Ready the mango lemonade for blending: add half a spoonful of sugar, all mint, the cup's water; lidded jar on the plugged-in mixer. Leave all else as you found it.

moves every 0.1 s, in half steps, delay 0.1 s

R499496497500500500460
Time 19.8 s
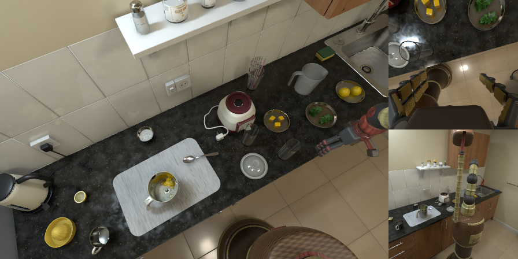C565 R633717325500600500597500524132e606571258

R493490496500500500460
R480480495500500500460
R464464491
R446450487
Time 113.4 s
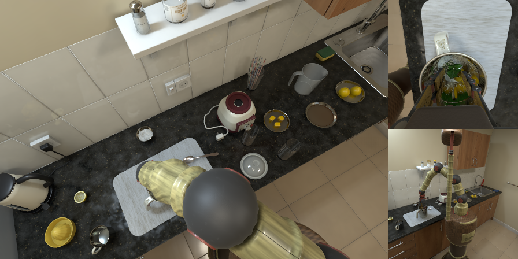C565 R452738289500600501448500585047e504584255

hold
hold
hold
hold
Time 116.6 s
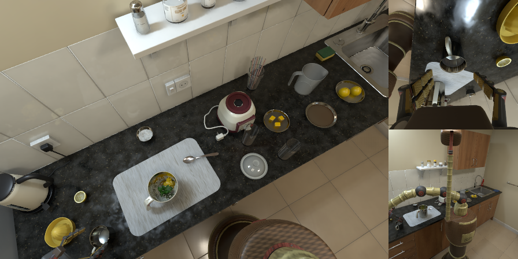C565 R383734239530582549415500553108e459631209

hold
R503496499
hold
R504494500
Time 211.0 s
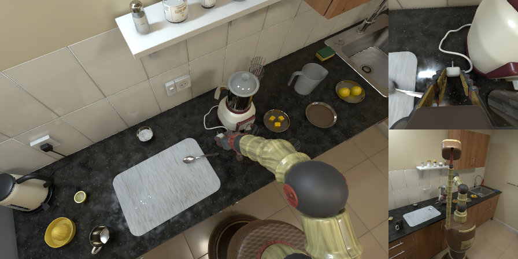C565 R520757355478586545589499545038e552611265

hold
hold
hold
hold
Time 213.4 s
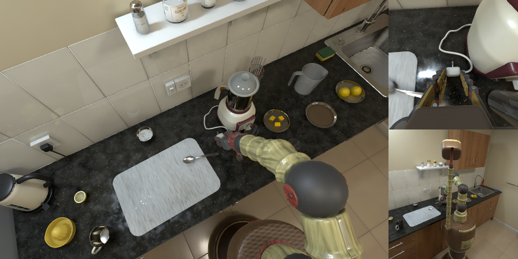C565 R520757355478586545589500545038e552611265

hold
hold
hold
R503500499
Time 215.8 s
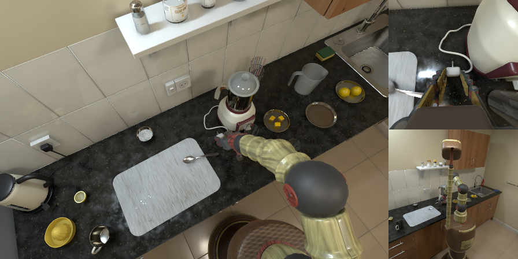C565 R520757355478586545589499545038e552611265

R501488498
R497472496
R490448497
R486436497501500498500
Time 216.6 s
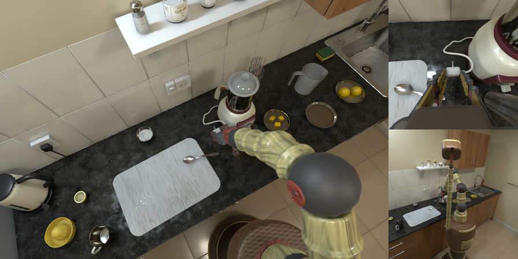C565 R514741356481587546589496545038e549598265

R475470519505500494500
R474472521505498494500
R477474520505500494500e482504505
R470472525505500489500e478512500
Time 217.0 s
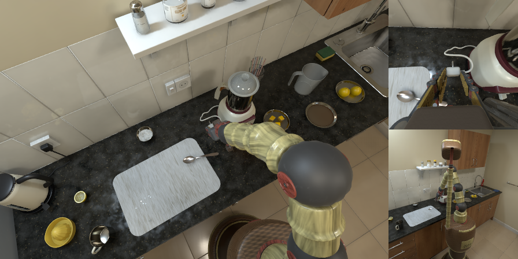C565 R508737361486586549589489545038e543593268

R455456536511500483500e465512498
R447452543513500478500
R453462546516500472500
R461462548517500470500
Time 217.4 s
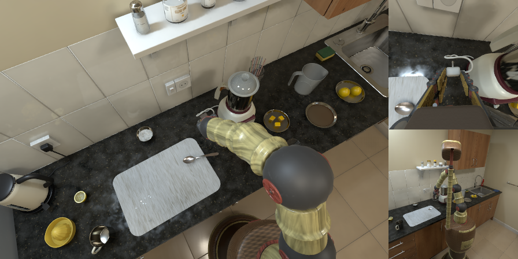C565 R497729370501583556585470543038e535596268

R470468543517500470500
R474470539517498470500
R475470537518498469500
R475470537519500471500
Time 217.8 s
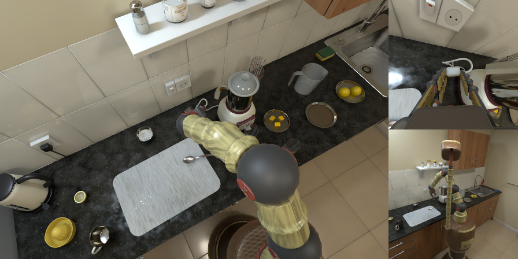C565 R492724378517575564577449540038e527600270

R476474535518500473500
R480478528514500476500
R487482518511498483500
R496486509506498492500
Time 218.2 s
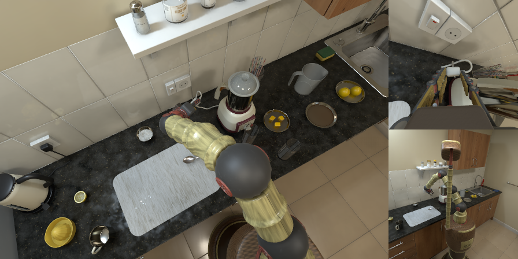C565 R486719385531563571564431533038e517607273

R501492503504500497500
hold
hold
hold
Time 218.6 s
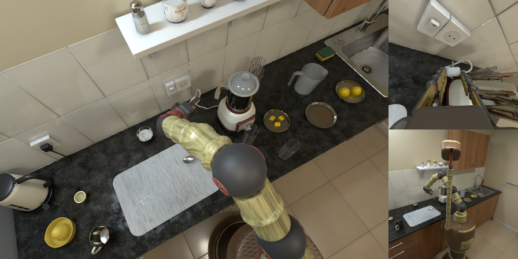C565 R485719386532561572563429532038e516608274

hold
hold
hold
hold
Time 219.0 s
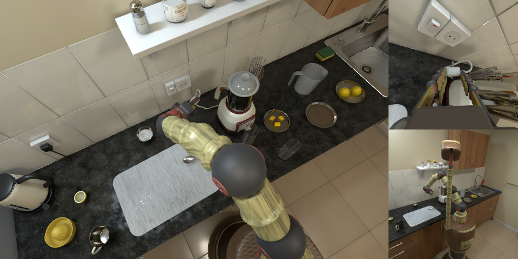C565 R485719386532561572563429532038e516608274

hold
hold
hold
hold
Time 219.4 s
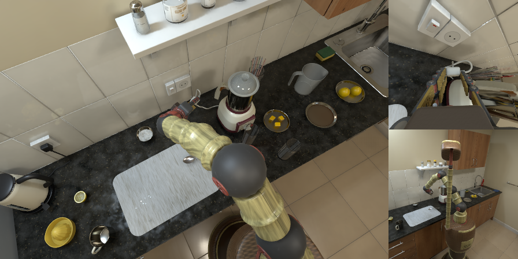C565 R485719386532561572563429532038e516608274

hold
hold
hold
hold
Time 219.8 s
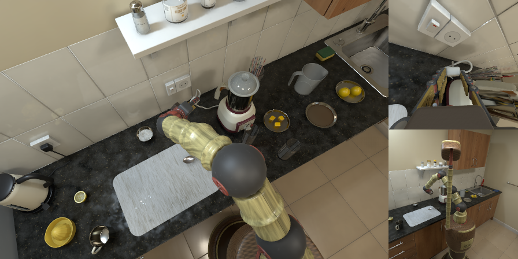C565 R485719386532561572563429532038e516608274

hold
hold
hold
hold
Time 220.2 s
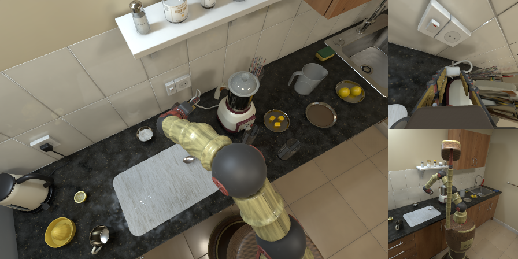C565 R485719386532561572563429532038e516608274

hold
hold
hold
hold
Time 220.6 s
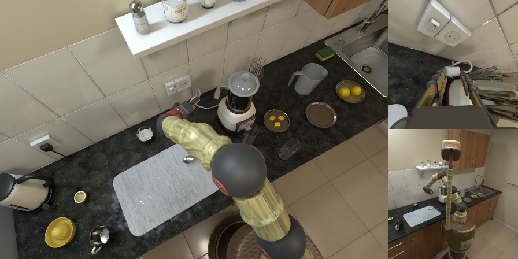C565 R485719386532561572563429532038e516608274

hold
hold
hold
hold
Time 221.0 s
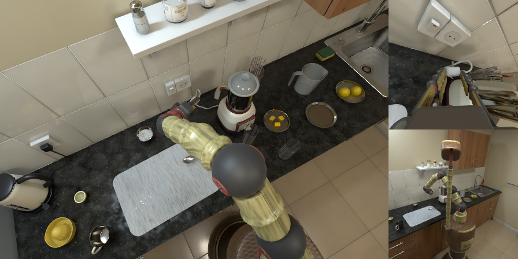C565 R485719386532561572563429532038e516608274

hold
hold
hold
hold
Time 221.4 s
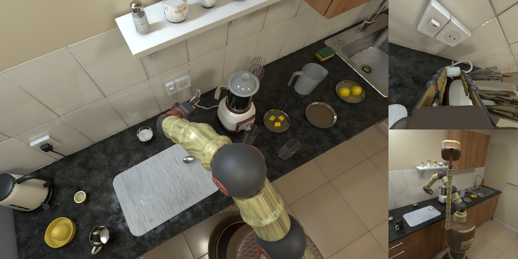C565 R485719386532561572563429532038e516608274

hold
hold
hold
hold
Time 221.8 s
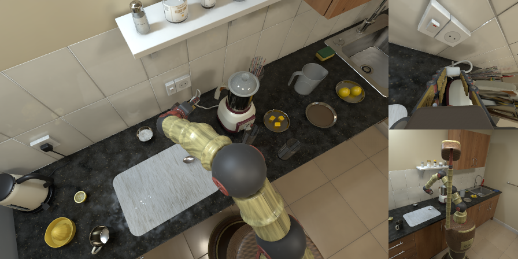C565 R485719386532561572563429532038e516608274

hold
hold
hold
hold
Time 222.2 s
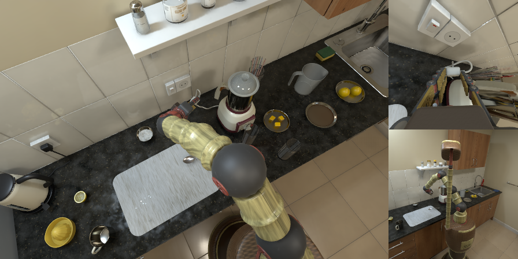C565 R485719386532561572563429532038e516608274

hold
hold
hold
hold
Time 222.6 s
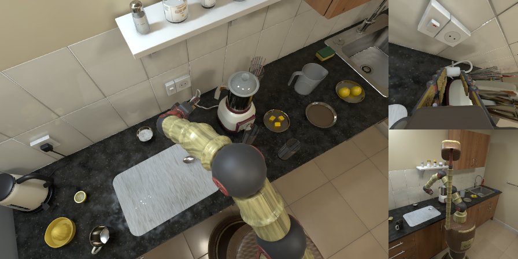C565 R485719386532561572563429532038e516608274

hold
hold
hold
hold
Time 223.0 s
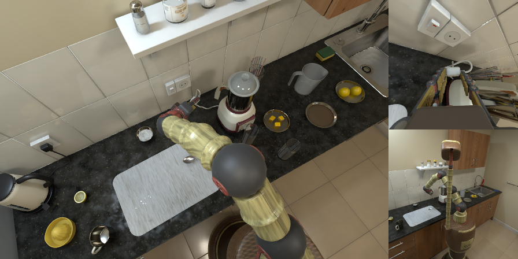C565 R485719386532561572563429532038e516608274

hold
R496494507501498498500
R486490520502498496500
R478490531504500493500
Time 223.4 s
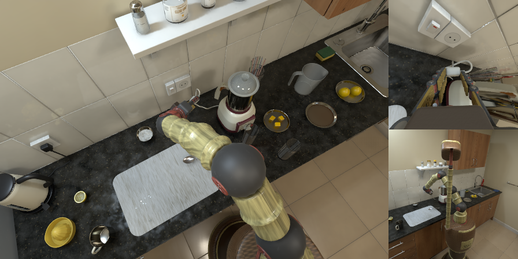C565 R484718387532561573562429532038e516609274

R472490538506500492500
R469488540507500490500
R472486538509498487500
R481492524512498481500
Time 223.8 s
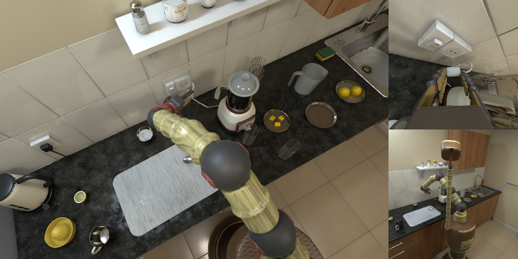C565 R477717397538555575556422529038e509618280

R493498510515498474500
R497500501517500470500
R498500499518500469500
R498502499518498469500
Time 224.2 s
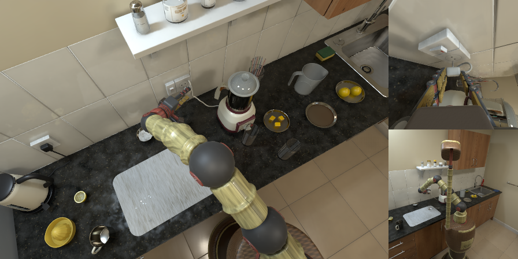C565 R475717398547540579541411521038e503625282

R497502501517498470500
R500502500517500470500
R502502501517500470500
R502502501517498470500
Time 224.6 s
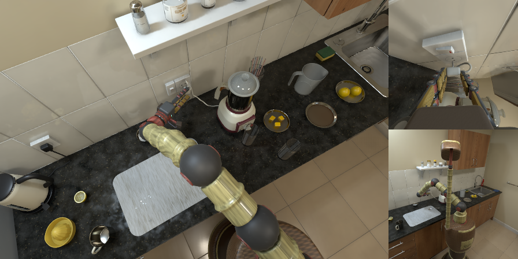C565 R474719399554516583516402508038e495638285

R499500502515498474500
R500498500512500481500
R501498498507500486500
hold
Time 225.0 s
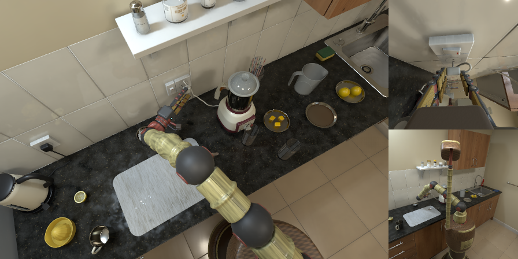C565 R474720400555501584501400500038e492647287

hold
hold
hold
hold
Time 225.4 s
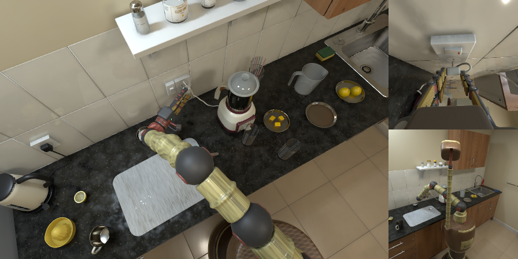C565 R474720399555500584500400500038e492647287

hold
R504494497
R505492498
hold
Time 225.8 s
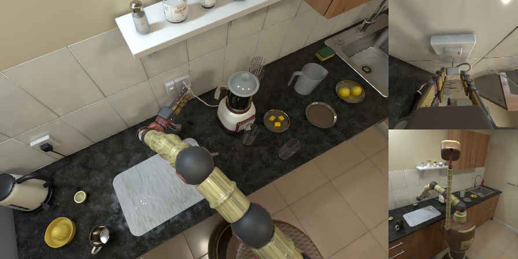C565 R474720399555500584500400500038e492647287

hold
hold
hold
hold
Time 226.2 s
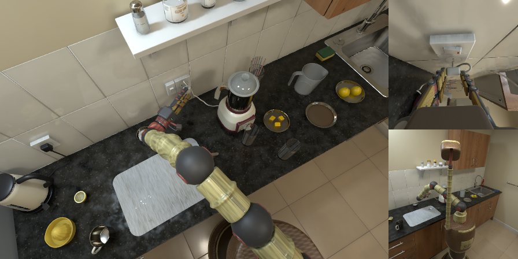C565 R474720399555500584500400500038e492647287

hold
hold
hold
hold
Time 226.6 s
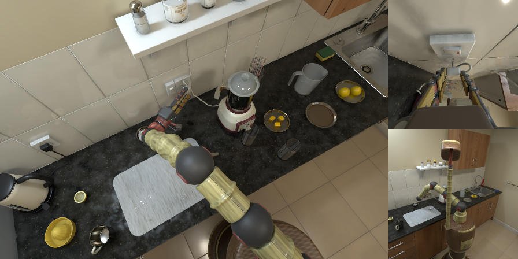C565 R474720399555500584500400500038e492647287

hold
hold
hold
hold
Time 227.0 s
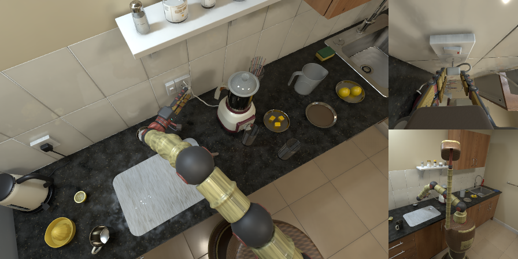C565 R474720399555500584500400500038e492647287

hold
R497494496
R495492497
R496492500
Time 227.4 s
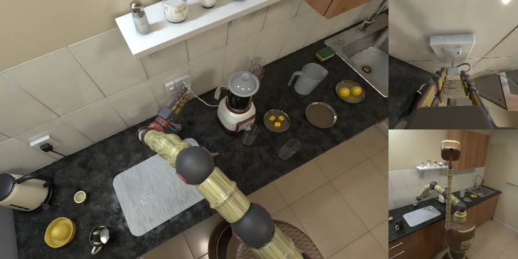C565 R473719399555500584500400500038e492647287

R499494502
R503496504
R503494504
R503494504
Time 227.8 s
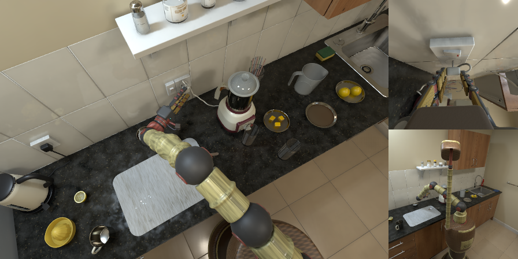C565 R473719400555500584500400500038e491647287

R503494504
R503496504
R503496504
hold
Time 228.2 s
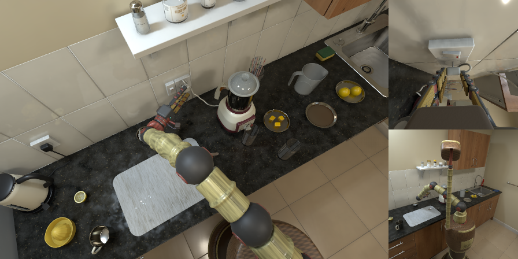C565 R473719401555500584500400500038e492648288

R504496497
hold
hold
hold
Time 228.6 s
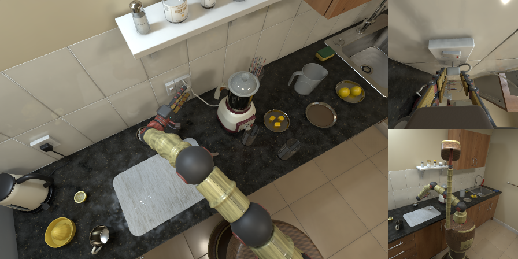C565 R473719401555500584500400500038e492648288

hold
hold
R503496499
hold
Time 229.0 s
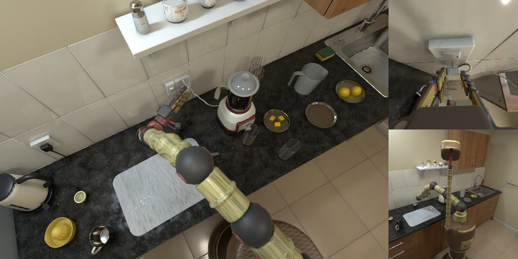C565 R473719401555500584500400500038e492648288

hold
hold
hold
hold
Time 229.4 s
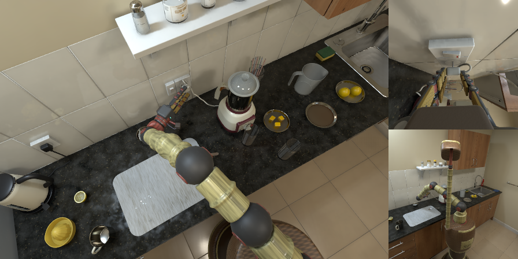C565 R473719401555500584500400500038e492648288

hold
hold
R502496501
R501496503
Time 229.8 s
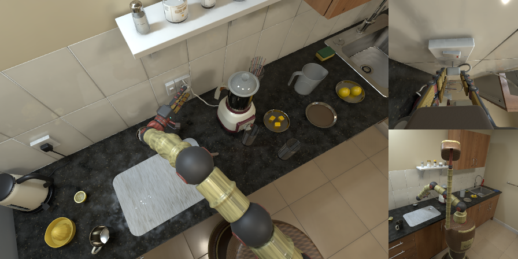C565 R473719401555500584500400500038e492648288

R500496504
R498496508
R497496510
R498496508
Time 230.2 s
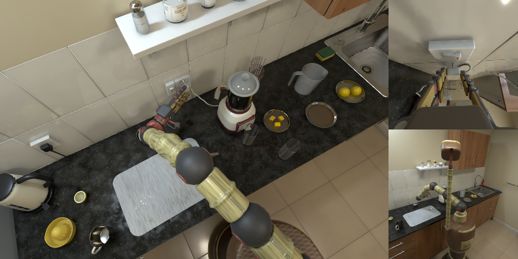C565 R472719402555499583500400500038e491649288

R497496510
R496496512
R496496513500496500500
R495496515
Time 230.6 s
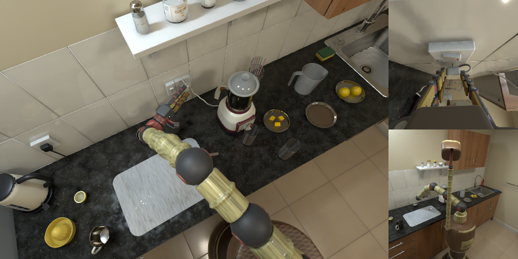C565 R472719402556499583500400499038e491651289

R495496515
R495494515
R495494515
R496494518
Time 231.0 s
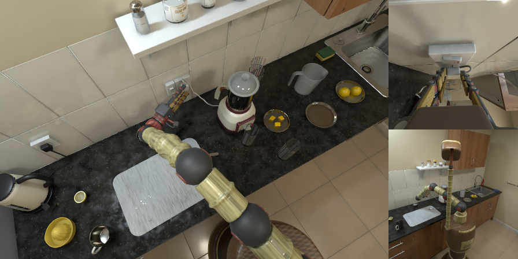C565 R471719403557498582499400499038e490653289

R495496520
R503496499500498500500
R503496499499496502500
hold
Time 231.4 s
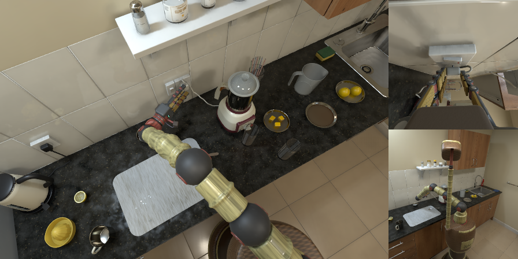C565 R471719403557497582499400497038e490654289

hold
R502494501497496501500
hold
hold
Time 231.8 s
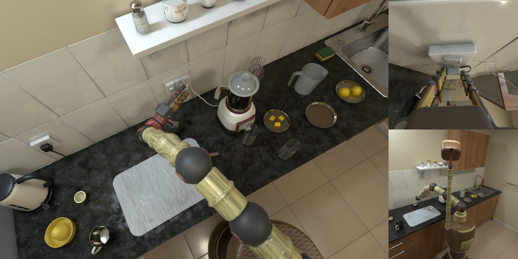C565 R471719403557498582499400498038e490653289

R502496501
hold
hold
hold
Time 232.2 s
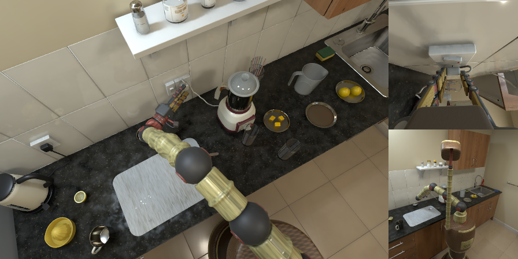C565 R471719403556498583499400498038e491653289

hold
hold
hold
R504494497493492501500
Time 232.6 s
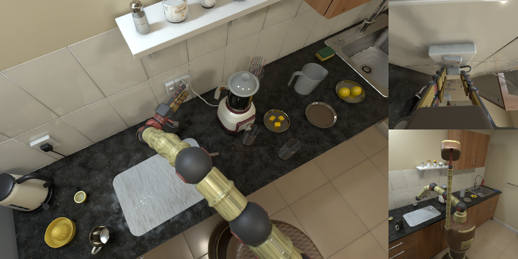C565 R471719403556498583499400498038e491653289

R506494496492490503500
R504494496
R505494494496498503500
R504494493494498504500
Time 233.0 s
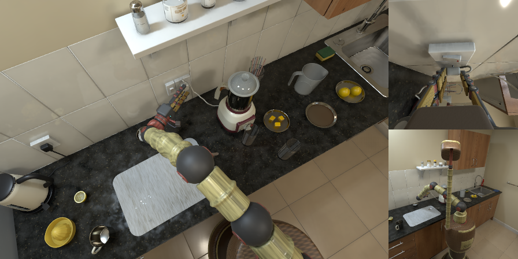C565 R472719403553500585499400500038e492649288

hold
hold
hold
hold
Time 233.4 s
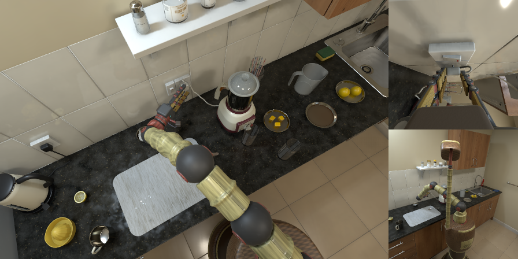C565 R472719403552500585499400500038e492648288

hold
hold
hold
hold
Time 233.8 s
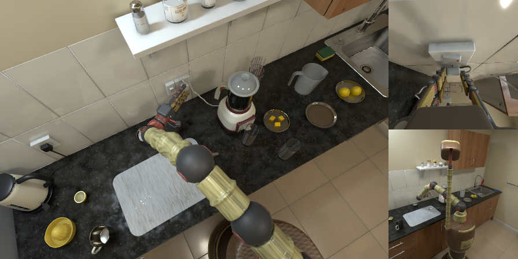C565 R472719403552500585499400501038e492648288

hold
hold
hold
hold
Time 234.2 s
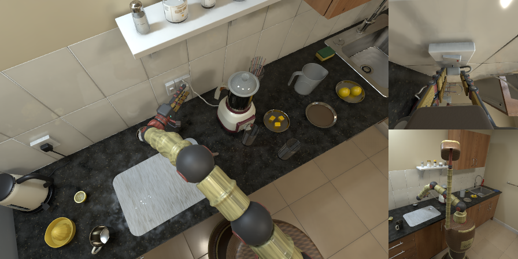C565 R472719403552500585499400501038e492647288

hold
hold
hold
hold
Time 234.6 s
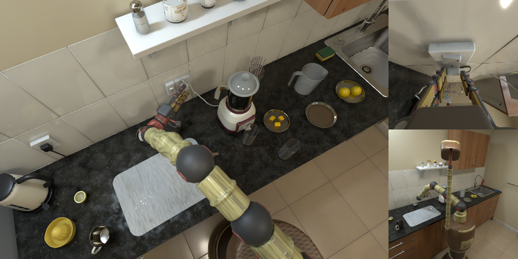C565 R472719403552500585499400501038e492647288

hold
hold
hold
hold
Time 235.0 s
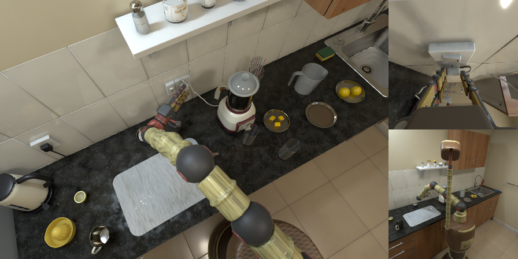C565 R472719403552500585499400501038e492647288

hold
hold
hold
hold
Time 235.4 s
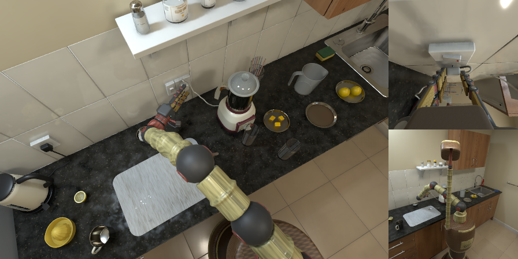C565 R472719403552500585499400501038e492647288

hold
hold
hold
hold
